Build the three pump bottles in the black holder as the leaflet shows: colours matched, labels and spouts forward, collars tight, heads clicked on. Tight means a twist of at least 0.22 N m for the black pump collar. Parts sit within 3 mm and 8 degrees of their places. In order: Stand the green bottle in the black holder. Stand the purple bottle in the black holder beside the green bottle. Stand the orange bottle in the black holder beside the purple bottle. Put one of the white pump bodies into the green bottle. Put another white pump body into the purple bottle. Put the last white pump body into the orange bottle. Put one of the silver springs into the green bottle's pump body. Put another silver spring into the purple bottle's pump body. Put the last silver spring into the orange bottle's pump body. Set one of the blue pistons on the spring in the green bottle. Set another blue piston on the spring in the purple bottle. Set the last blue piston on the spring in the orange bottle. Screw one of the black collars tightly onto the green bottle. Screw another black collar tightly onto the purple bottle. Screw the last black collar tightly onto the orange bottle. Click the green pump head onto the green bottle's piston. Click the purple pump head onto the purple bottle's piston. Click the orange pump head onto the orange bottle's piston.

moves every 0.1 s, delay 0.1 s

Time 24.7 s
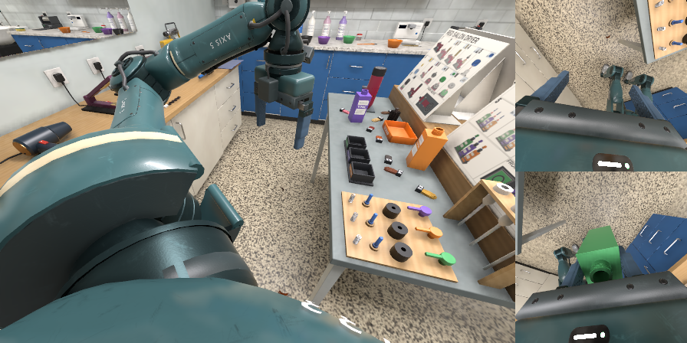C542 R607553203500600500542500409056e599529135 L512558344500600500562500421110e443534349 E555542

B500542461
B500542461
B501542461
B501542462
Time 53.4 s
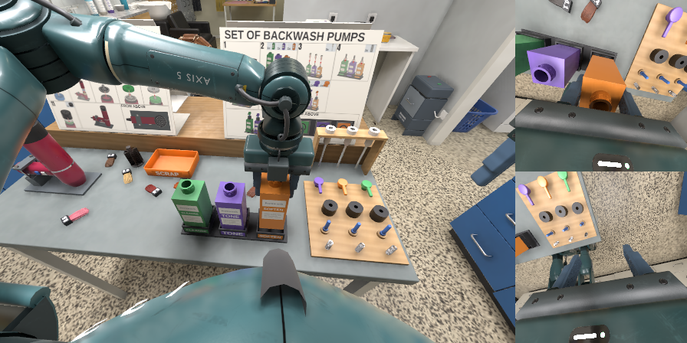C546 R594556297500600500599500485077e634529241 L509584313500600500600500491055e435515314 E505546

L500518500
L500516500
L500513500
L500510500
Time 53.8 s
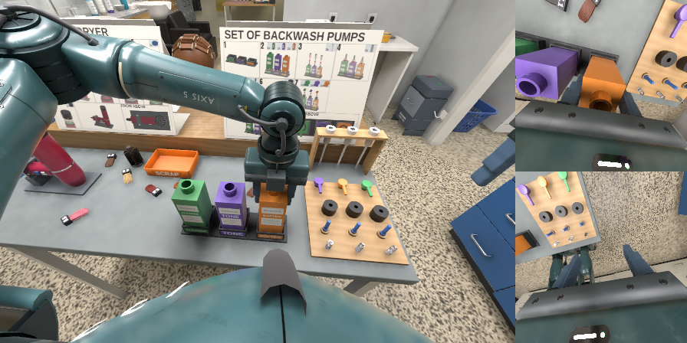C546 R594556297500600500599500485077e634529241 L509591313500600500600500490055e436519315 E505546

L500507500
L500504500
hold
hold
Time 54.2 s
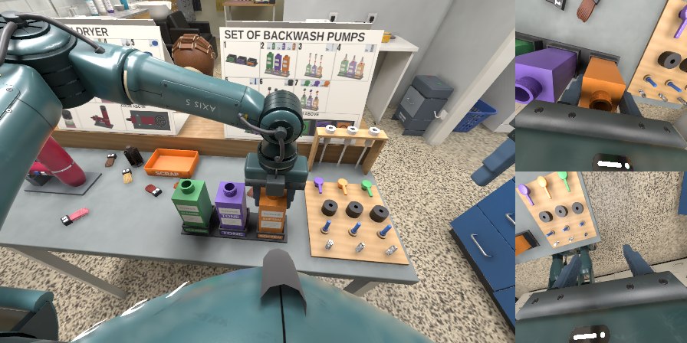C546 R594556297500600500599500485077e634529241 L509594313500600500600500490055e436521316 E505546

hold
R494503510500500500466 L500500500500500500521
R487506521 L500498500
R480508532500499500500 L500487501
R477510538 L500475500
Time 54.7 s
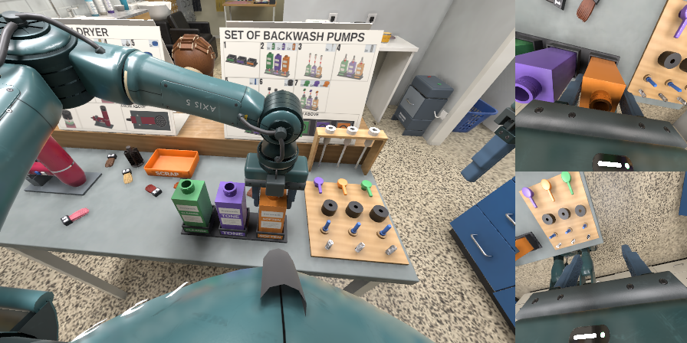C546 R592557301500600500599500485068e633528245 L509593313500600500600500490064e436521316 E505546

R475511541501499500500 L499465500
R475511542501499500500 L495462500e492478492
R474511543501499500500e479491540 L480468500e478482490
R475511543501499500500e477492538 L464478499500499500500
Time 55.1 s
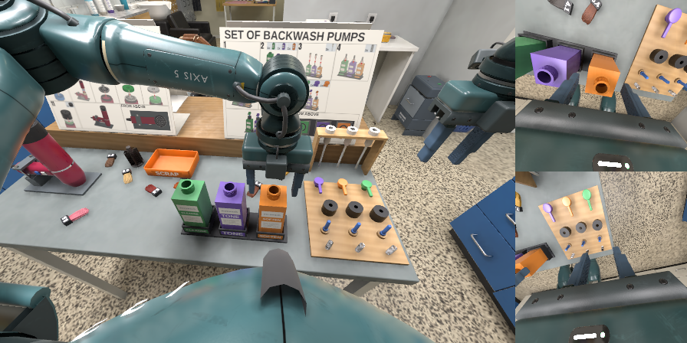C546 R582561318500600500599500487043e627524262 L508580314500600500600500490076e434514313 E505546

R474510543501498500500 L454485499
R474511542 L451487500500499500500
R475511542 L450488500
R475511543501499500500 L450489499499499500500
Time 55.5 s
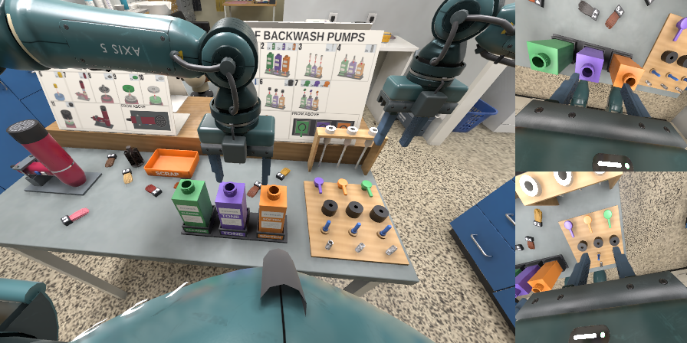C546 R572565334500600500599500489043e616522278 L493573313500600500600500491076e416511307 E505546

R475510543 L450489499e454504472
R475510542501499499500 L449489500500499501500
R475510542 L449489500500499501500
R476509540501499500500 L450488499500499501500
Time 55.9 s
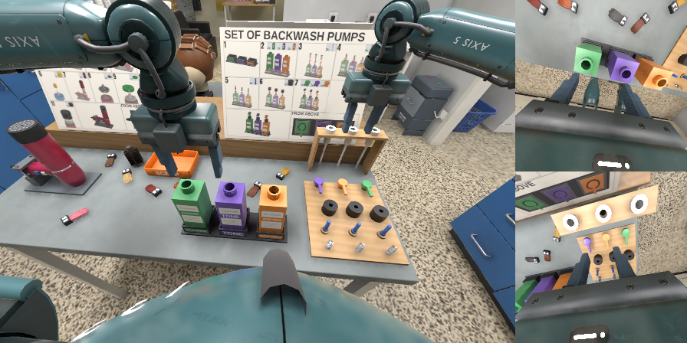C546 R560570354500600499599500490043e601523293 L469567313501600500600499493076e395514296 E505546

R482507531501499500500 L450488499
R489504521501499500500 L450488499500499501500
R495502510 L450489500500498500500e474513464
R498501504 L450489500
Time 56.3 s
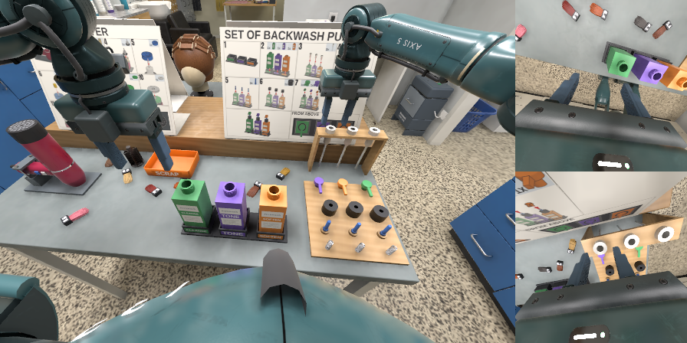C546 R552574368500600499600500491043e585525301 L447562313500600500600500494076e380520281 E505546

L451488500
R500500500 L454489500499499501500
L463492500
L475494500500499501500
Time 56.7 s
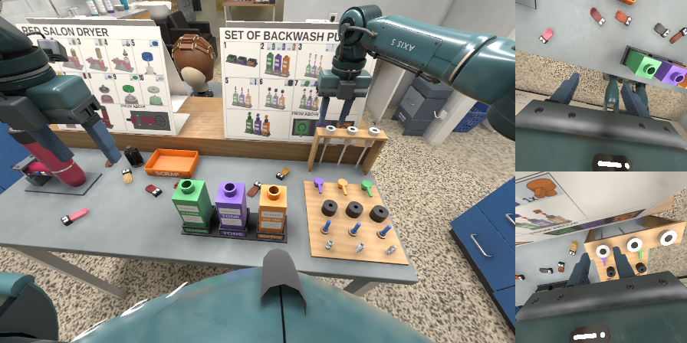C546 R552574369500600500600500491043e584526302 L427557313501600500600499496076e372527267 E505546

L488497501
L496499501
hold
hold
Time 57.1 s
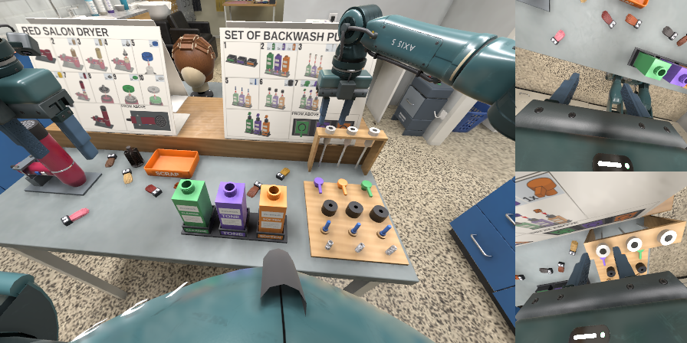C546 R552574368500600500600500491043e585526302 L420556313500600500600500496076e370529263 E505546

R502507499
R503513499
R503515499
R501512500
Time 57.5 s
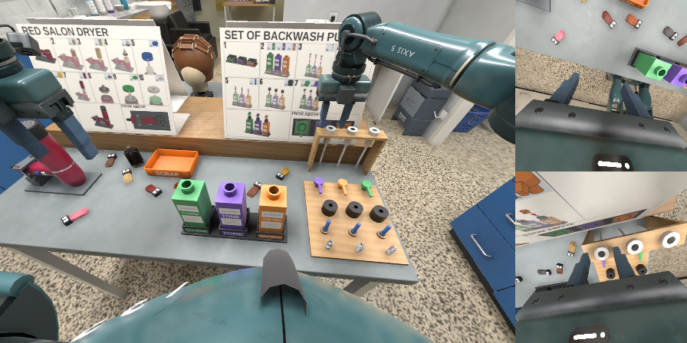C546 R552578368500600500600500491043e586527301 L420556313500600500600500497076e370529264 E505546

R500509500
R500505500
hold
hold
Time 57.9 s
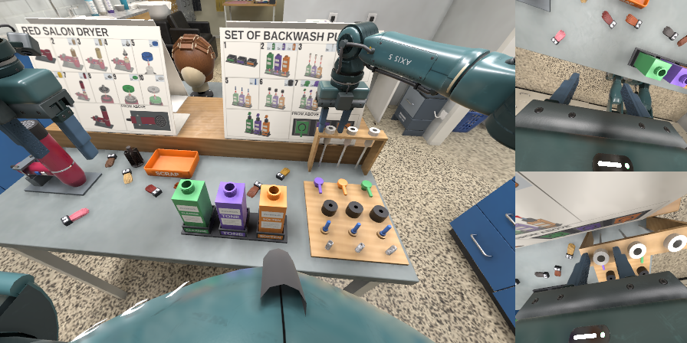C546 R553581368500600500600500491043e586529301 L420556313500600500600500497076e370529264 E505546

R500500500500500500469
hold
hold
hold
hold
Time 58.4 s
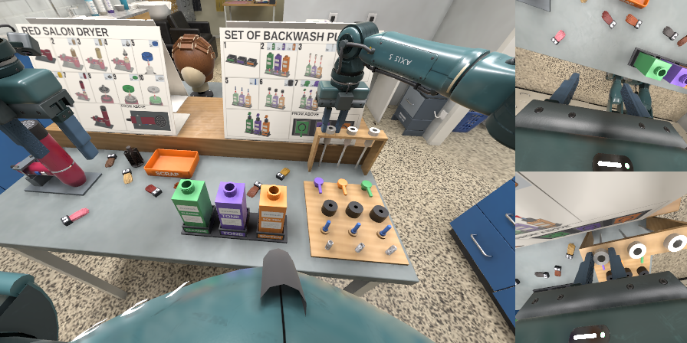C546 R553581368500600500600500491027e586529301 L420556313500600500600500497076e370529264 E505546

hold
R500498500
R500487500
R500473500
R499462500
R499457500
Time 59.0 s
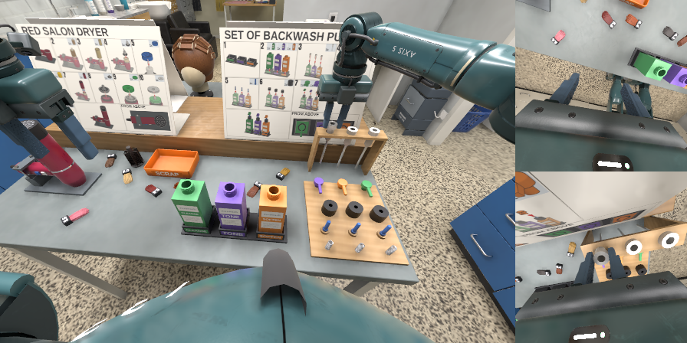C546 R553575368500600500600500491026e586526301 L420556313500600500600500497076e370529264 E505546

R500455500
R500455500
R500455500
R498456499
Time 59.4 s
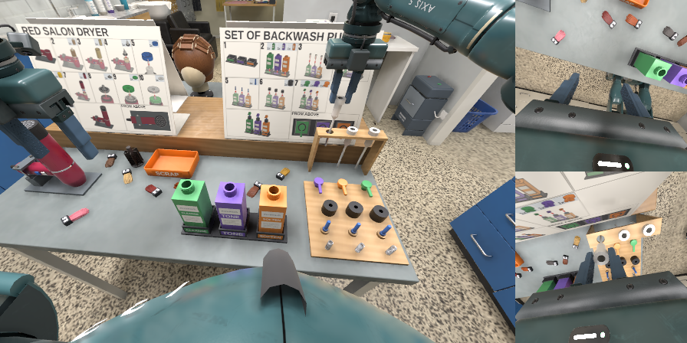C546 R553556368500600500600500492026e581518301 L420556313500600500600500497076e370529264 E505546

R490462495
R480471489
R467486481
R458497476e501492496
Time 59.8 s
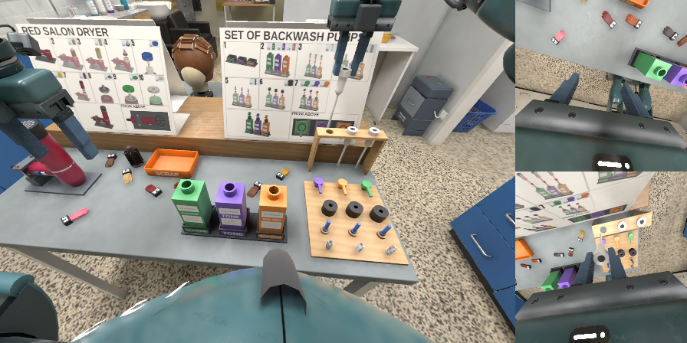C546 R548540366500600500600500492026e575510300 L420556313500600500600500497076e370529264 E505546

R454503474
R453503473
R452503472
R453503473
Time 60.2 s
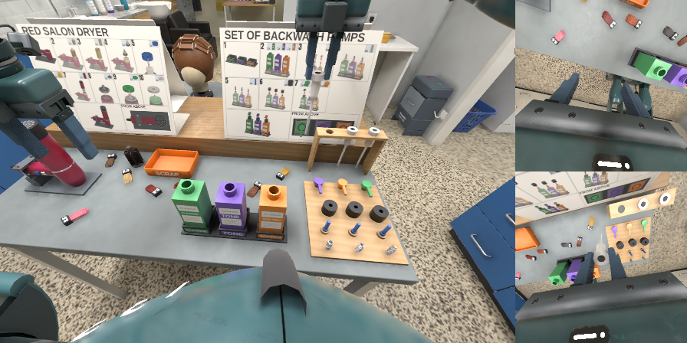C546 R529540355500600500600500492026e574507299 L420556313500600500600500497076e370529264 E505546

R453503473
R453502473
R453502473
R453502473
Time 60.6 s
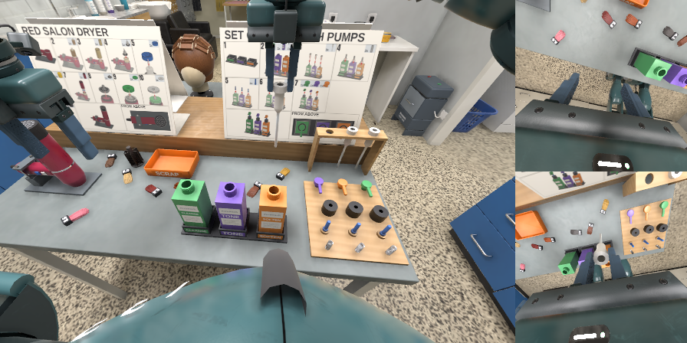C546 R509541343500600500600500492026e566506300 L420556313500600500600500497076e370529264 E505546

R453502473
R454502473
R454501473500501501500e467494495
R453498473
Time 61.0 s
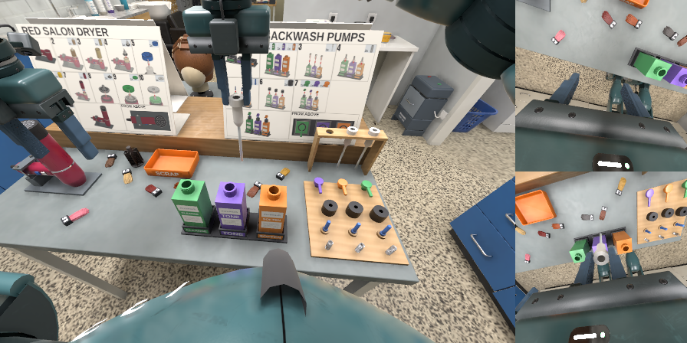C546 R489542332501600500600499492026e554505300 L420556313500600500600500497076e370529264 E505546

R454493474501500500500
R457489476
R466491481
R477495487
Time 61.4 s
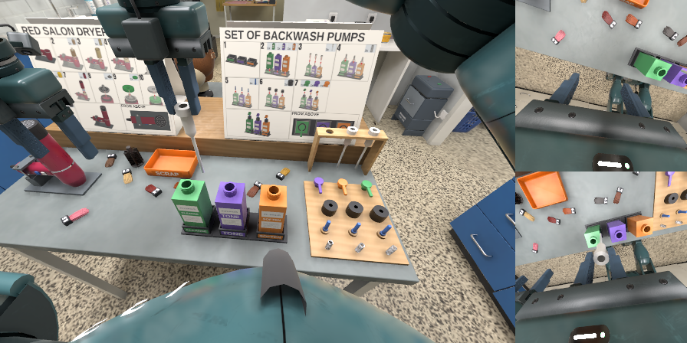C546 R470539321501600500600499491026e537502295 L420556313500600500600500497076e370529264 E505546

R488501493
R495506497
hold
R500502500
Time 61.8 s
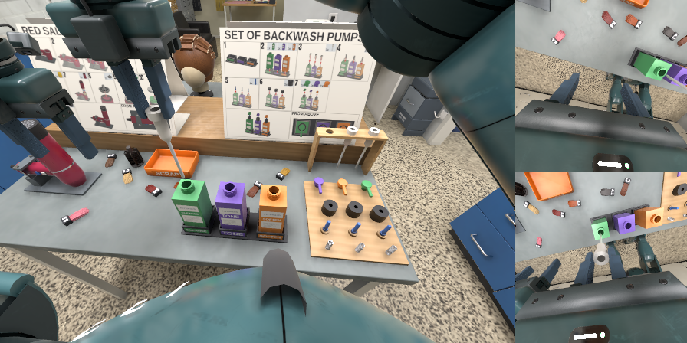C546 R463539317500600500600500491026e531502293 L420556313500600500600500496076e370529264 E505546

hold
hold
R500508500
R500517499
R500527500
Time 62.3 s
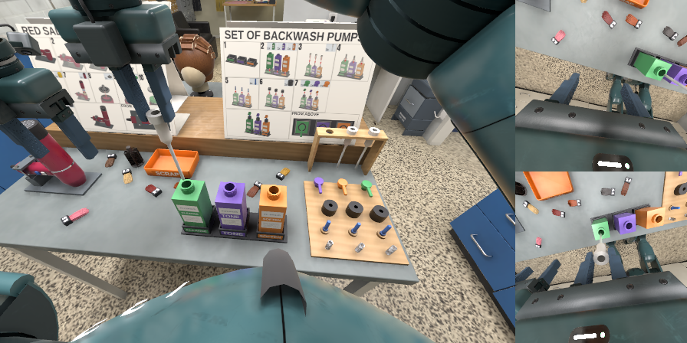C546 R463540317500600500600500491026e531503294 L420556313500600500600500497076e370529264 E505546

R500533500
R500536500
R500534500
R501525500
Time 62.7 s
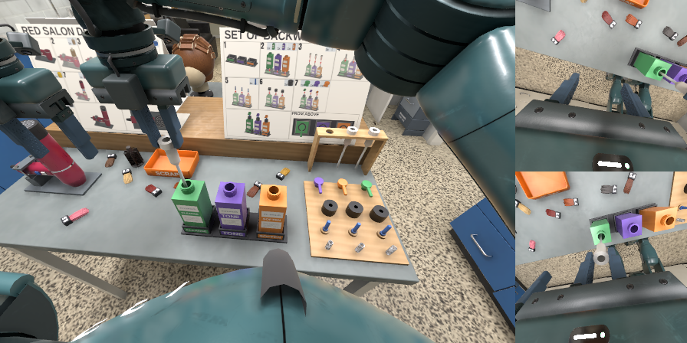C546 R463554317500600500600500491026e534508297 L420556313500600500600500497076e370529264 E505546

R501516500
R500510500
R500508500
R500505500
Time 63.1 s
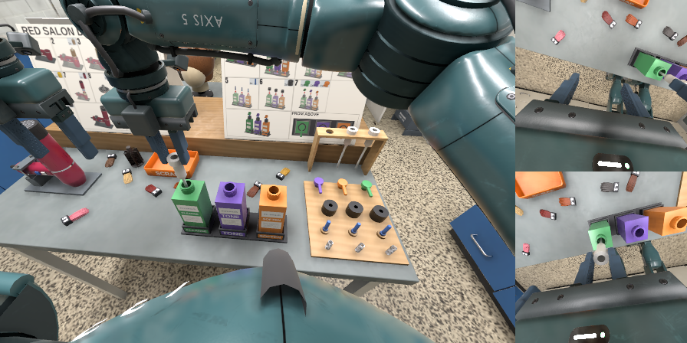C546 R463562317500600500600500491026e535512299 L420556313500600500600500497076e370529264 E505546

hold
hold
hold
R500504500499500500500
R500508501
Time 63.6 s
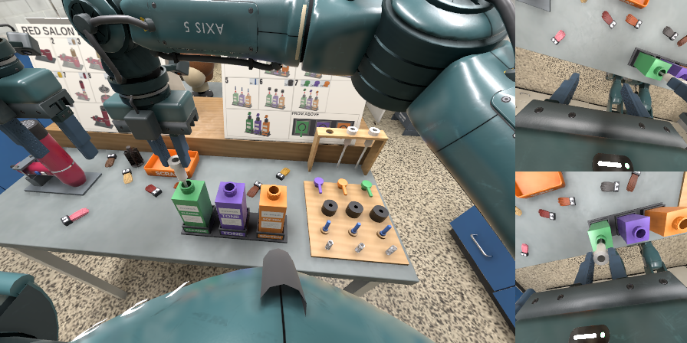C546 R463563317500600500600500491026e535513299 L420556313500600500600500497076e370529264 E505546

R500513501499500500500
R500515501
R500518500
R500521500e501506502
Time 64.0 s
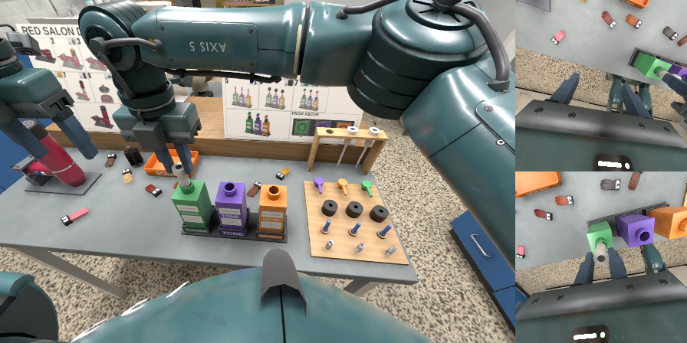C546 R463569317500600499600500491026e535515300 L420556313500600500600500497076e370529264 E505546

R501521500
R500518500
R500511500
hold
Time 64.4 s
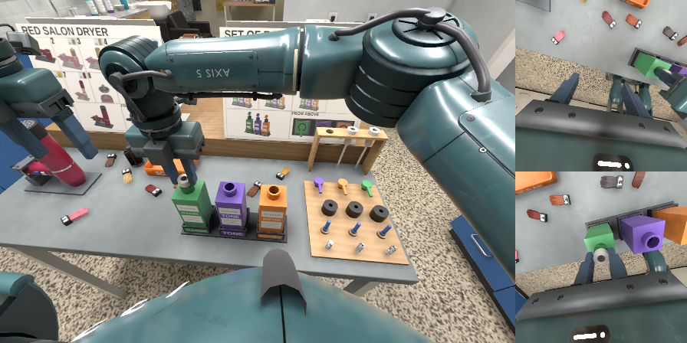C546 R463577317500600499600500491026e536518301 L420556313500600500600500497076e370529264 E505546

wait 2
R500500500
R500502500
R500503500
R500503500
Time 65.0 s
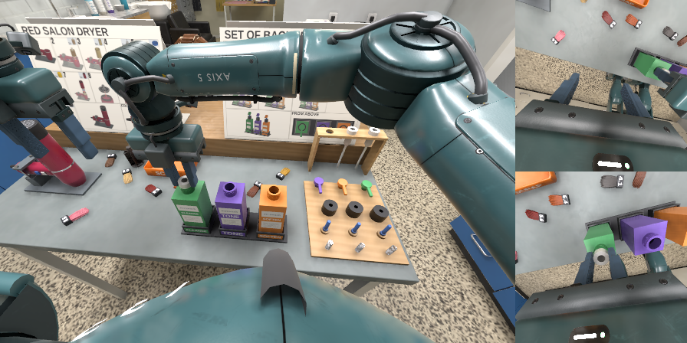C546 R463578317500600499600500491026e536519302 L420556313500600500600500497076e370529264 E505546

R500500500
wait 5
R500500500500500500516
hold
hold
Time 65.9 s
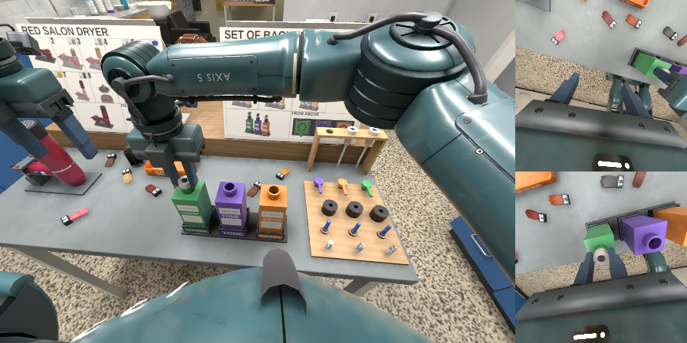C546 R463578317500600499600500491031e536519302 L420556313500600500600500497076e370529264 E505546

hold
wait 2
R502495501
R505485503
R515480507
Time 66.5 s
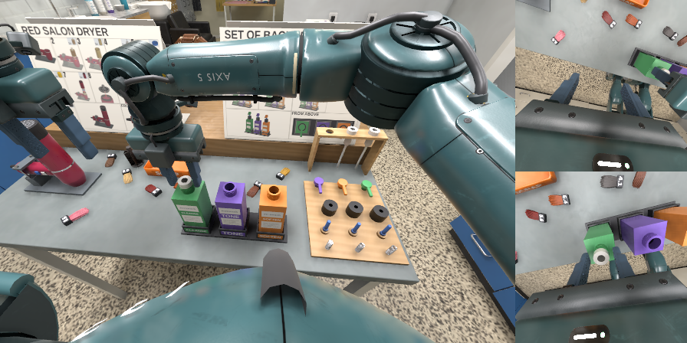C546 R463577317500600499600500491042e536519302 L420556313500600500600500497076e370529264 E505546

R530484515
R543489521
R547492522
R546492522
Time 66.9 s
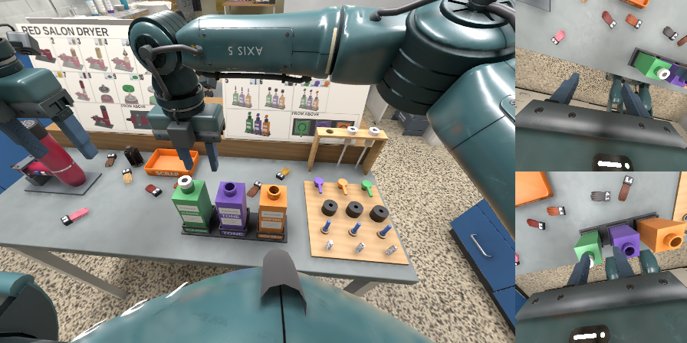C546 R475570323500600499600500491042e547515303 L420556313500600500600500497076e370529264 E505546

R546493522
R546493522
R546493522
R546494522
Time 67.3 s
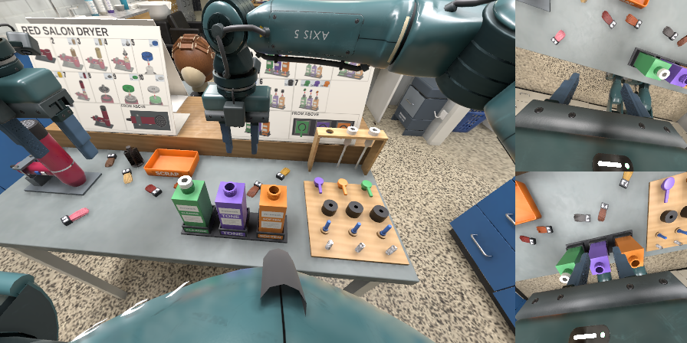C546 R495567332500600500600500491042e564515304 L420556313500600500600500497076e370529264 E505546

R547496522
R546498522
R546501522e526500493
R546504522e524502493
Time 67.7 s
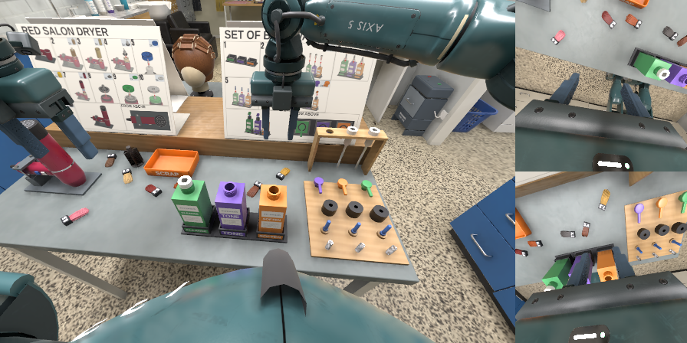C546 R515565342500600500600500491042e577516302 L420556313500600500600500497076e370529264 E505546

R546505522
R546508522
R545509522
R546510522
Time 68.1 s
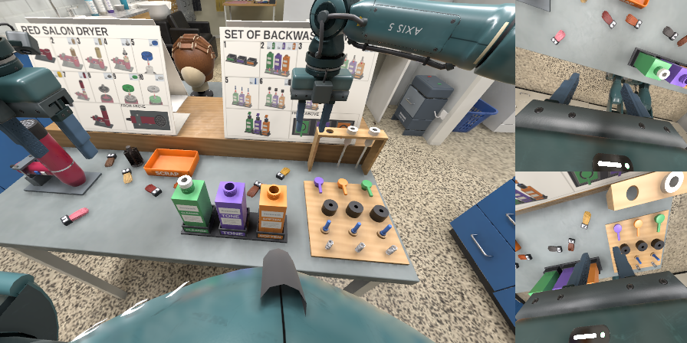C546 R534568351500600500600500491042e587518299 L420556313500600500600500497076e370529264 E505546

R546510521
R546509522
R544509521
R538508519
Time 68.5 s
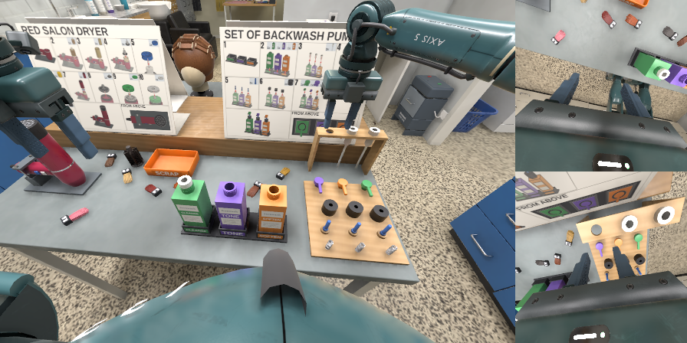C546 R554572360500600500600500491042e593522297 L420556313500600500600500497076e370529264 E505546

R529506514
R518504508
R508501504
hold
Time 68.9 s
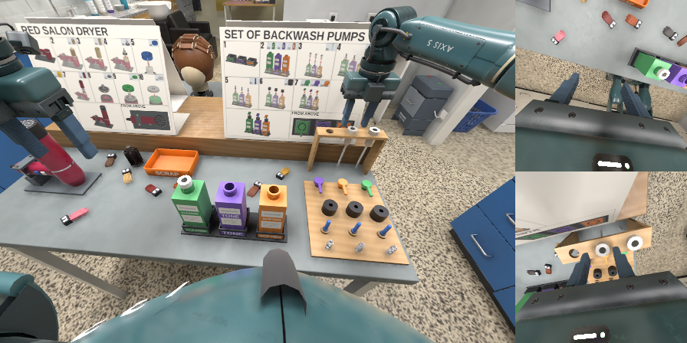C546 R567575366500600500600500491042e594525297 L420556313500600500600500497076e370529264 E505546

hold
hold
R499510500
R499518500
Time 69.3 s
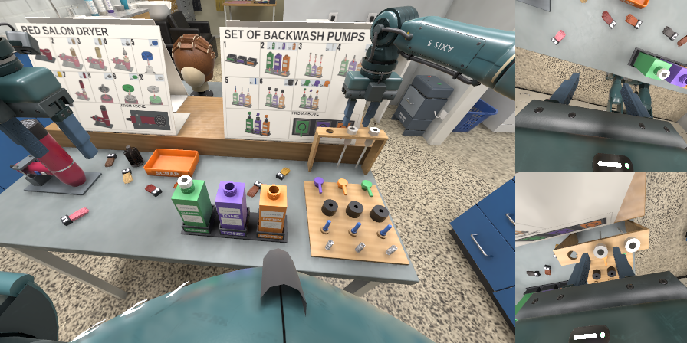C546 R568575367500600500600500491042e594525297 L420556313500600500600500497076e370529264 E505546

R500517500
R500509500
hold
hold
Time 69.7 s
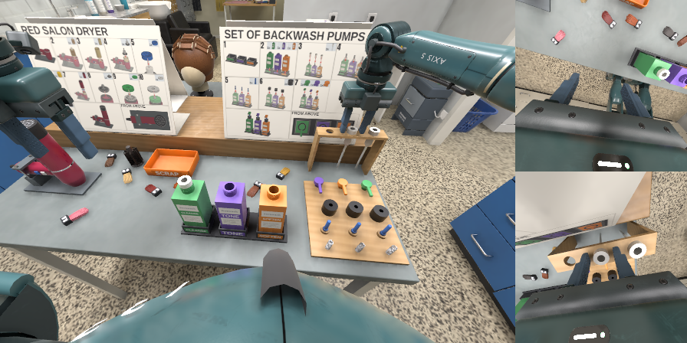C546 R567580367500600500600500491042e595527297 L420556313500600500600500497076e370529264 E505546

R500502500500500500470
hold
hold
hold
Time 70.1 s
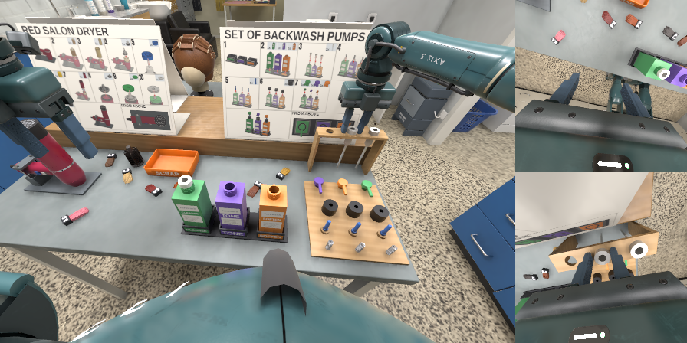C546 R567580367500600500600500491028e595527297 L420556313500600500600500497076e371529264 E505546

R500499500
R500489500
R500475501
R500463500
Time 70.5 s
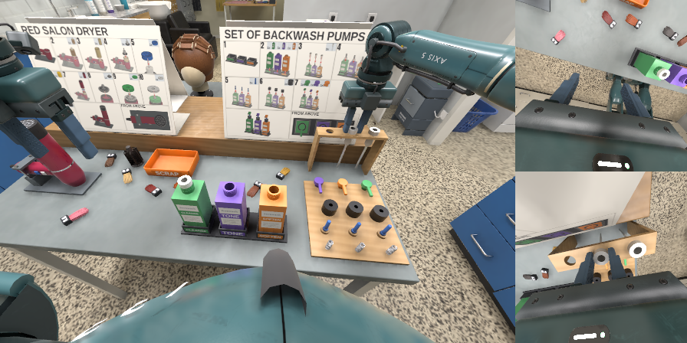C546 R567579367500600500600500491026e595527297 L420556313500600500600500497076e370529264 E505546

R500458500
R500456501
R500456500
R500456500
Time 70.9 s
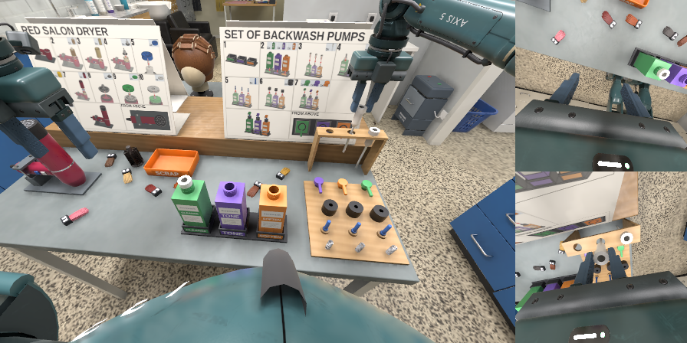C546 R567562367500600500600500491026e591519297 L420556313500600500600500497076e370529264 E505546

R499456500
R493460496
R486467491500501499500
R473480483e499485494
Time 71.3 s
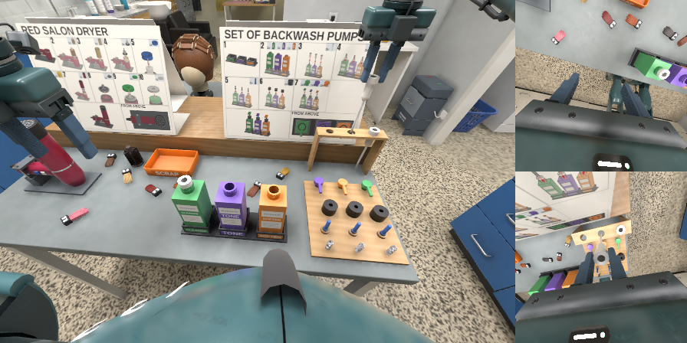C546 R566544366500600500600500491026e585511297 L420556313500600500600500497076e370529264 E505546

R462492476e507489492
R457499472e507493494
R456500471
R455499471
